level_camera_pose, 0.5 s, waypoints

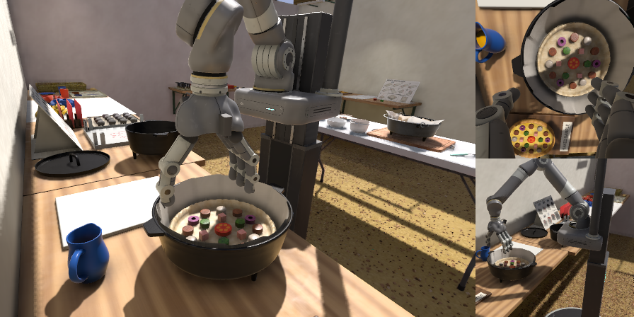R -46 230 459, -1 100 6, 85 -2 53, 131, tips 0 -79 176, 30 76 178, 0 76 178, -30 76 178. Base. Camera 439, 2 35 94, 100 -5 0
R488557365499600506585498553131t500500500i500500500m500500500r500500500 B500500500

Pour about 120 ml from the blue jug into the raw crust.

R465547359489597521585499553107t500513500i500486500m500486500r500486500
